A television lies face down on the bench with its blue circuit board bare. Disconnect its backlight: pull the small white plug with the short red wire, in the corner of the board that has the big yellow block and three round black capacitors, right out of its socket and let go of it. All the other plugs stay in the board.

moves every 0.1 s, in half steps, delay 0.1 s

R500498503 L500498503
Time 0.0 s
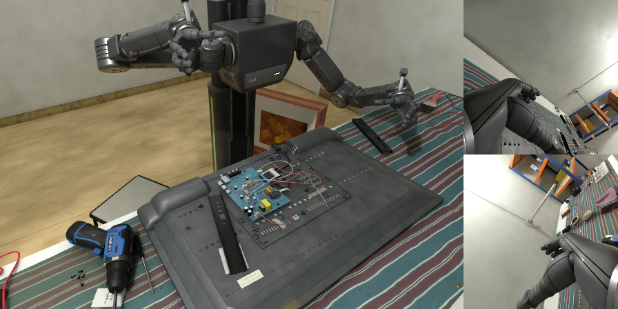C536 R487540396571487431435525428080t513490603i518589604m503590605r489590602l476588586e410568474 L613598437412491454454495589081t513510603i518411604m503411605r489410602l476412586e618634542

Rm500499500
Ri498500500m500484499r500491501l500498501
Ri496500500m500463488r500464495l502480506
Ri496500500m501453468r502446473l505455497
Ri497500500m502464463r502456456l506448473
Rm502483472l504466460
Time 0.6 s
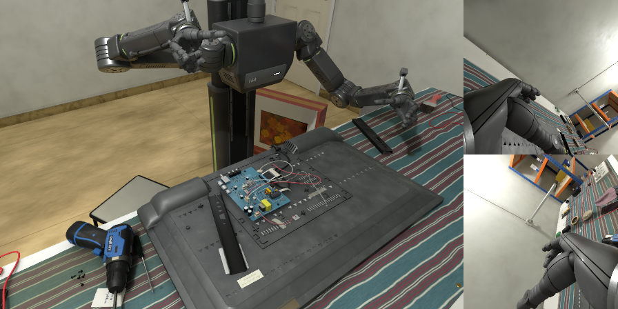C536 R487540396571487431435525428063t513490603i514589604m504541578r491537578l481544583e410568474 L613598437412491454454495589081t513510603i518411604m503411605r489410602l476412586e618634542

hold
Rm500498494l500500487
Rm500500496r500500495l500501495
R506504497499496504500t500506501i500495501
R514514486497488511500t500511501i500489501
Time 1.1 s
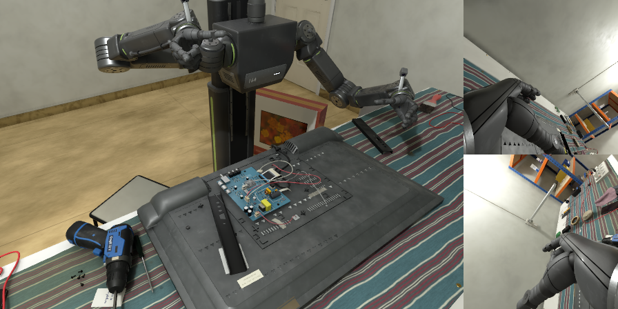C536 R487541396572487431435525428059t513491604i513588604m505536563r491533556l482533550e410568474 L613598437412491454454495589081t513510603i518411604m503411605r489410602l476412586e618634542

R526530469494478520500t500512501i500488501
R536546451493468530500t500513500i500487500
R547564440487460535500t500512500i500487500
R556578428481454541500t500513500i500487500
R561592425476450544500t500513500i500488500
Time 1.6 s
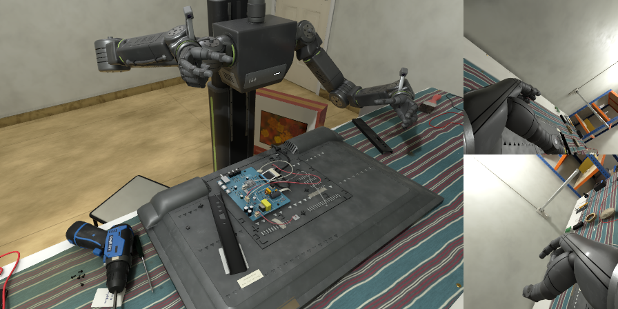C536 R496552385587500451451507413029t513510605i513567605m505537562r491533555l482533550e411569470 L613598437412491454454495589081t513510603i518411604m503411605r489410602l476412586e618634542

R564602425470450544500t500511500i500488500
R563608430466450542500t500508500i500489500
R558612437462452541500t500509500i500495500
R553608451463462539500t500503500i500496500
R548598466464474541500t500504500
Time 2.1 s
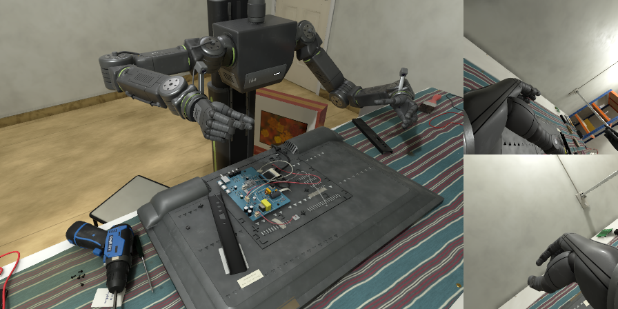C536 R508573372596520480485476404010t513523605i513554605m505537562r491533555l482533550e417575458 L613598437412491454454495589081t513510603i518411604m503411605r489410602l476412586e618634542

R547586479469486545500t501507498i501491498
R548578486471492554500t500501500i500499500
R548572492477498562500t499500500
R545568495480502568500t499498501i499504501
R541564499484504572500e536484465
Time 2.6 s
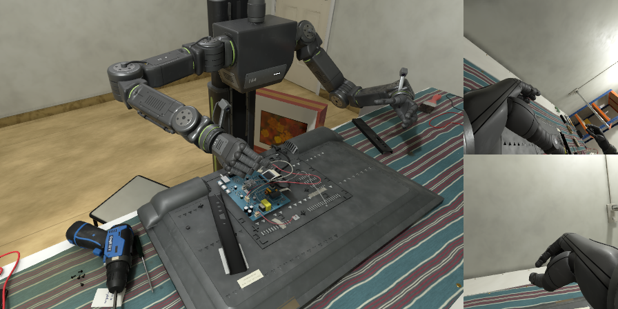C536 R519595366582554480509454412006t513526604i513552605m505537562r491533555l482533550e427578447 L613598437412491454454495589081t513510603i518411604m503411605r489410602l476412586e618634542

R535558504488504573500
R531550509492504575500
R527542513495504575500
R524538516498504575500
R520536517499506574500
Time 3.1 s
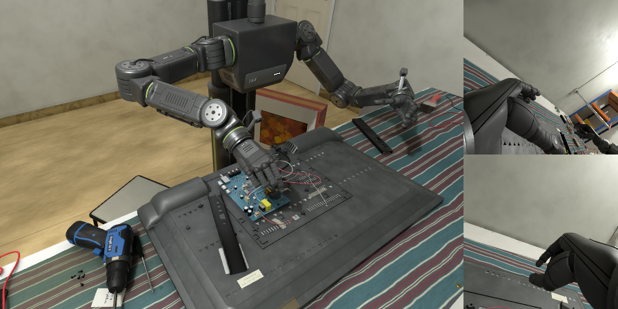C536 R524607367540588474531460414006t512526605i513552605m505537562r491533555l482533550e436574440 L613598437412491454454495589081t513510603i518411604m503411605r489410602l476412586e618634542

R517534520499506574500
R514534520499504574500
R511532523498504575500e578468465
R511532523498504575500e588462467
R508530523497504571500e589466471
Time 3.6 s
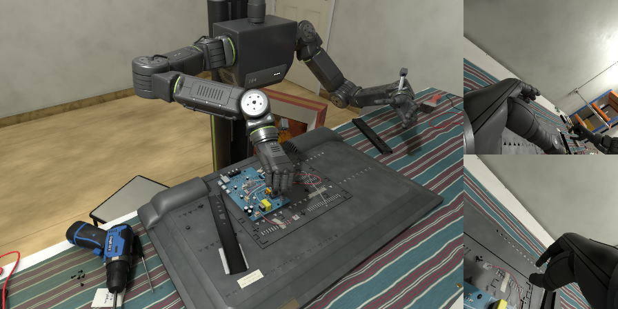C536 R526616371487595473545482413006t512526605i513552605m505537562r491533555l482533550e451568432 L613598437412491454454495589081t513510603i518411604m503411605r489410602l476412586e618634542

R507528521497504565500e591472475
R506526520498504555500e584472482
R503518517498502544500e571472489
R501510513498502530500e552480493
R500504508
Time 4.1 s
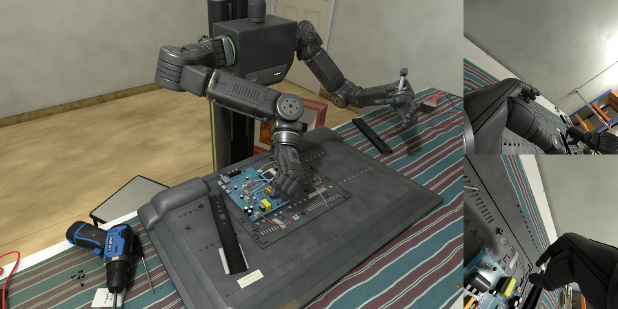C536 R526620375450582473547499412006t512526605i513552605m505537562r491533555l482533550e467562429 L613598437412491454454495589081t513510603i518411604m503411605r489410602l476412586e618634542

R500502506500500506500
R500500503
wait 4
R497498503
hold
hold
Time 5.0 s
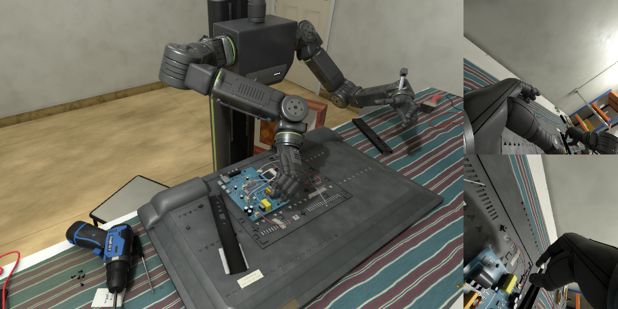C536 R526621375448581473547500412006t512526605i513552605m505537562r491533555l482533550e468562429 L613598437412491454454495589081t513510603i518411604m503411605r489410602l476412586e618634542

R500498503
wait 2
R490504504
R480510506
R470520504499500501500
R466526500
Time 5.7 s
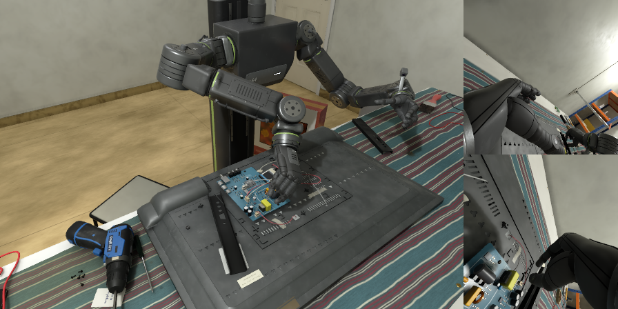C536 R523622375448581472547500412006t512526605i513552605m505537562r491533555l482533550e465562429 L613598437412491454454495589081t513510603i518411604m503411605r489410602l476412586e618634542

R468534496
R470536493
R475534491
R477528491
R483522494
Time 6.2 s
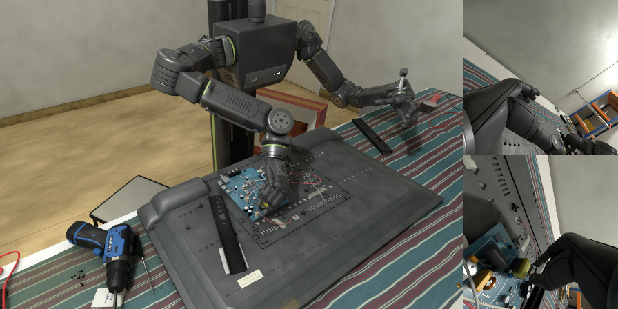C536 R517630374448581472547500412006t512526605i513552605m505537562r491533555l482533550e462566429 L613598437412491454454495589081t513510603i518411604m503411605r489410602l476412586e618634542

R487516496
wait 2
R497502500
Ri500502500
hold
Rt499501500i500501501
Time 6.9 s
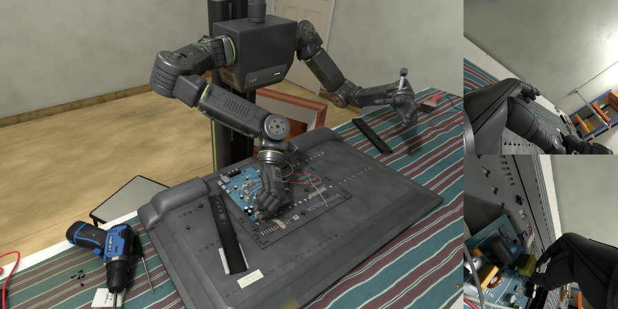C536 R516632373448581472547500412004t513527604i513550605m505537562r491533555l482533550e461567429 L613598437412491454454495589081t513510603i518411604m503411605r489410602l476412586e618634542

R496500501t500505500i500498501
R494502500
Rt500505500i500496500
Rt499500500i501495500
hold
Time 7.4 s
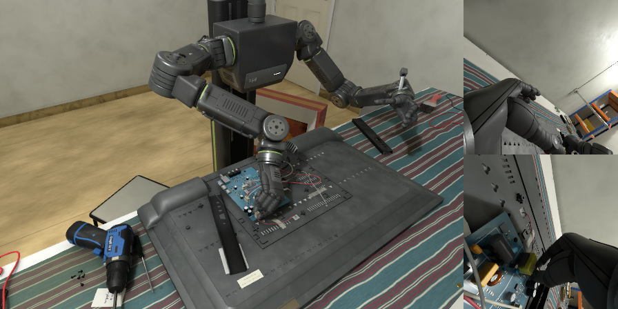C536 R515632373448581472547500412000t513530605i513547606m505537562r491533555l482533550e461567429 L613598437412491454454495589081t513510603i518411604m503411605r489410602l476412586e618634542

Rt500503499
Rt501512496i501491496m500500499r500501499
Rt502519494i503485493m500500497r500500498l501500498
R497498503t503522491i504481490r500500497
R499494501m500500497
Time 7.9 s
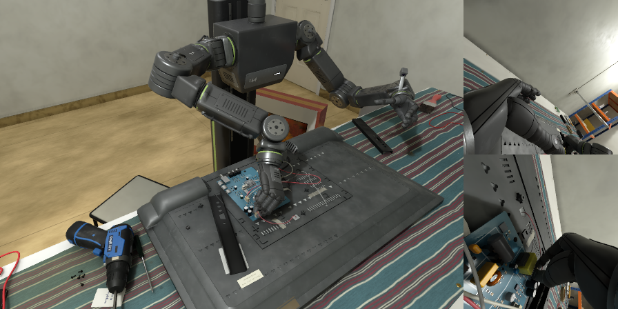C536 R515632373448581472547500412000t513532605i514544605m505537560r491533554l482533548e460567429 L613598437412491454454495589081t513510603i518411604m503411605r489410602l476412586e618634542

R499488501t502519492i503484492m500500497r500500498l501500498
R499484501t501513496i502489496r500500498
R500478503t501514495i502489495m500500497r500500498l500500498
R501474501t501516494i502486494r500500498l500500498
R506470500t500518493i502484493m500500497r500500498
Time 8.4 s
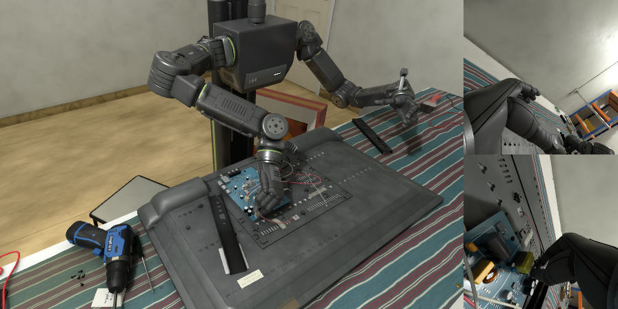C536 R515630373448581472547500412000t514535604i514542604m505537556r492533551l482533546e460566429 L613598437412491454454495589081t513510603i518411604m503411605r489410602l476412586e618634542

R509474497r500501498l500501498
R518476493t501516493i502485493
R530482490t501517492i500485492m500501499
R542490492t502518492i501484492m500501499r500501499l500501499
R544510496t503513495i501489495m500501499
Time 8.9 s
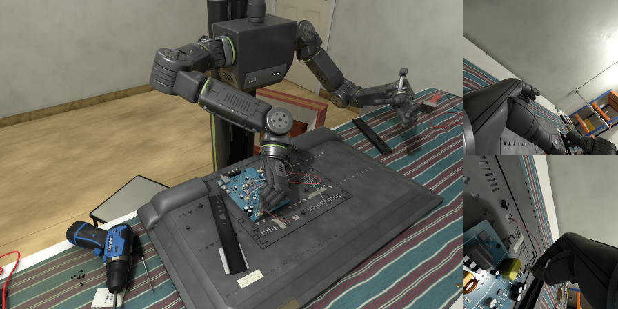C536 R519626371448581472547500412000t509537603i515541604m505537553r492534549l482534544e464565429 L613598437412491454454496589081t513510603i518411604m503411605r489410602l476412586e618634542

R542522500t504506498i500495498r500501499
R537530503
R527532507r500501499
R521532507t505505499i501495498
R511522506t505506498i501494497m500500501r500501500
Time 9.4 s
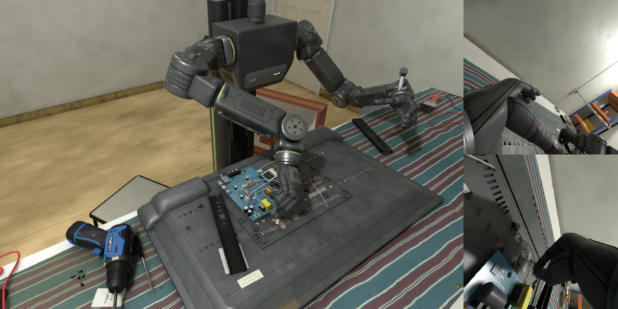C536 R527633371448580472547500412000t508537603i515541604m505538553r492536547l482535543e472568427 L613598437412491454454495589081t513510603i518411604m503411605r489410602l476412586e618634542

Rt505508497i501493497l500500501
Rt506510497i501494497
Rt506511496i501493497r500500501
Rt506511496i501492496
Rt506512496i501491496
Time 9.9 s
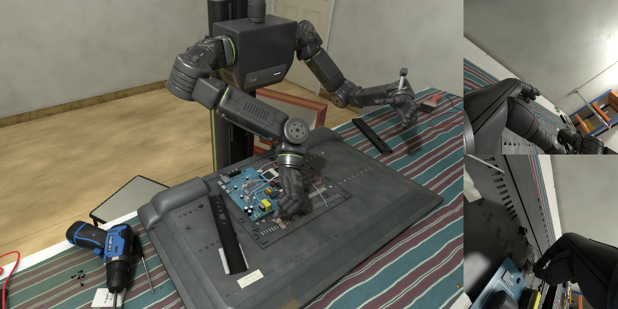C536 R527634371448581472547500412000t507537603i515538603m505538554r492536548l482535544e473568427 L613598437412491454454495589081t513510603i518411604m503411605r489410602l476412586e618634542

Rt507513495i502491495
Rt507513495i502490495r499500499
Rt507512495i501490495l500500499
Ri502490495m500500499
Rt508511495
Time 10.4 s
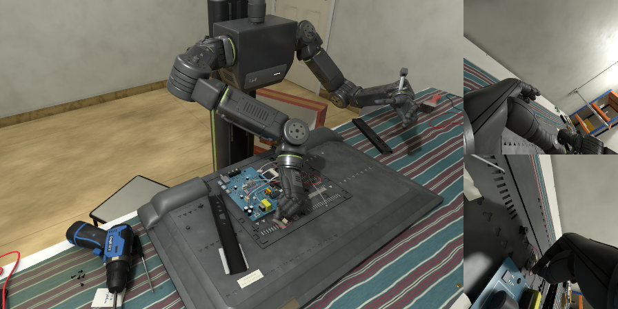C536 R527634371448581472547500412000t507542601i515536602m505538554r491536548l481535543e472568427 L613598437412491454454495589081t513510603i518411604m503411605r489410602l476412586e618634542

Rt508511495
hold
Rr500501499
hold
R500498500t506505498i500497498r501500500
R501498499t505485506i498518506m500498503r500498502l501500501
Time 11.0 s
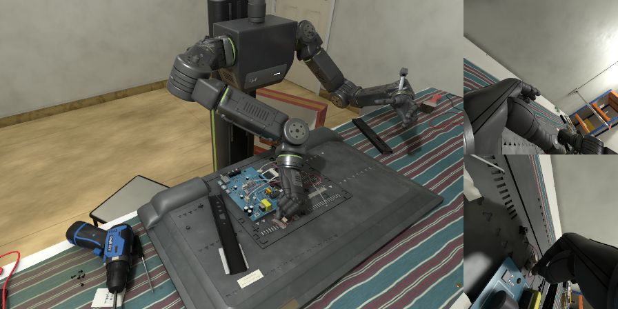C536 R527634371448581472547500412000t508543600i516533601m505538553r491536547l481535543e472568427 L613598437412491454454495589081t513510603i518411604m503411605r489410602l476412586e618634542

R503496497t503458505i498544506m500497505r500498506l501498505
R503492497t501448502i496553502m500498507r500499505l501498506
R504484499499500499500t503458498i496548494m500500506r500499504
R504472499497498497500t502470496i495537490m500501505r500500502l500500503
R501452507492494494500t502469493i498510496r500500502
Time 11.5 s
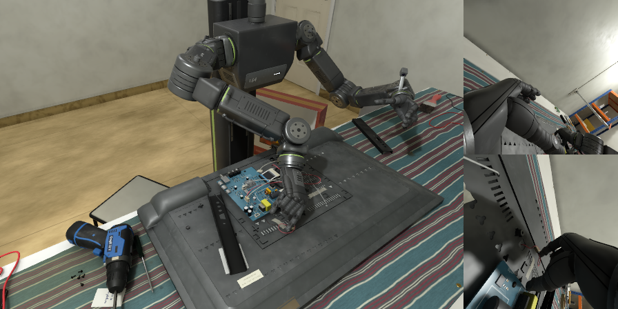C536 R528633369448581472547499412038t512511607i514588604m505536561r492534553l482533549e473567427 L613598437412491454454495589081t513510603i518411604m503411605r489410602l476412586e618634542

R500428517484488493500t501472492i499497501r500500502
R497414525479482490500t498470491i501492504 L499496507
R491406531476480487500t496470489
R491408528473478484500t498499499
R491416525475478486500t499509504e439480521
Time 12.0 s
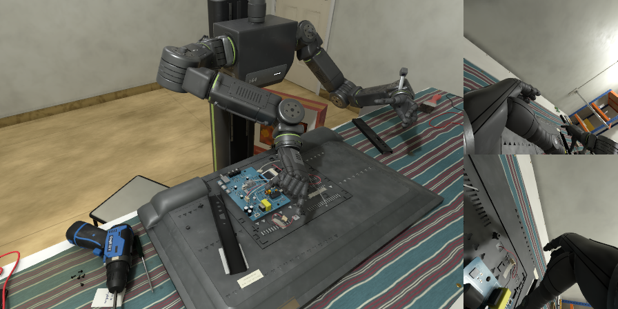C536 R528616373458579455556484419073t514477598i513590604m505536563r492534555l482533550e461562430 L613598437412491454454496589081t513510603i518411604m503411605r489410602l476412586e618634542

R491430523476480487500 L500500500
R491446523480484491500t500507503
R494464517486490494500
R496482510
hold
